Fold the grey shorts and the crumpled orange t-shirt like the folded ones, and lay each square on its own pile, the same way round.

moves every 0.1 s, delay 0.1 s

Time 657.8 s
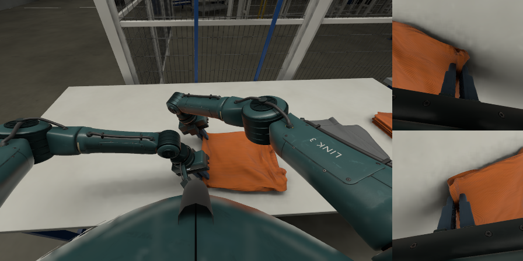C548 R515631353549587497587451495008e540557307 L512630309549587497413549505008e412566300 E500548

R503485500500500502500 L503485500500500502500
R504484500500500503500 L504485500500500502500
R505484500 L505484500500500503500
R505484500500500502500 L505485500500500503500
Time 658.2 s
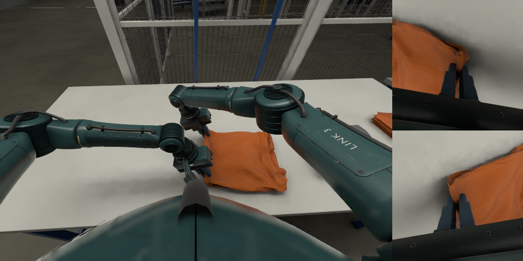C548 R516625353546589498589454495008e546551309 L513624309546589498411546505008e414563302 E500548

R505485500500500503500 L505485500500500502500
R505487500 L505487499500500502500
R505488500500500502500 L505488499500501502500e508490506
R505490500 L505490500e507491505
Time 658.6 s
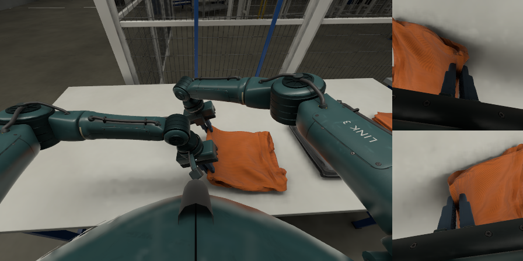C548 R519619353542591498590458495008e553547311 L515617309542591498410542505008e418559305 E500548

R504491500500500501500 L504492500500500501500
R502495499 L502495500
hold
L500500500
